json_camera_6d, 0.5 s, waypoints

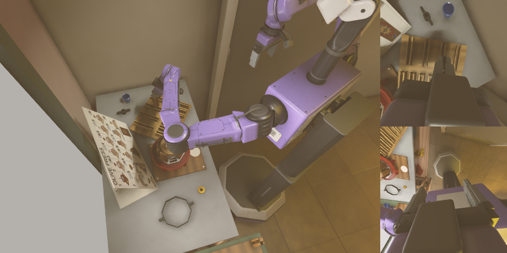R 289 -276 936, -2 52 86, 79 -51 33, 94. L -181 -164 1194, -47 31 83, 39 -77 50, 8. Base. Camera 1085, 2 -52 -86
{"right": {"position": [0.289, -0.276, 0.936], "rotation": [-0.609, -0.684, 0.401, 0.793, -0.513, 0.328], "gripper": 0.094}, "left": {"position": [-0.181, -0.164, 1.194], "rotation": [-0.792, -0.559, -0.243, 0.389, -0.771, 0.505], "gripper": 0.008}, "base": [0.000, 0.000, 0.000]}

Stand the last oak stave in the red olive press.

{"right": {"position": [0.289, -0.276, 0.936], "rotation": [-0.608, -0.685, 0.401, 0.793, -0.513, 0.328], "gripper": 0.094}, "left": {"position": [-0.142, -0.131, 1.098], "rotation": [-0.475, -0.880, -0.033, 0.830, -0.460, 0.316], "gripper": 0.000}, "base": [0.000, 0.000, 0.000]}
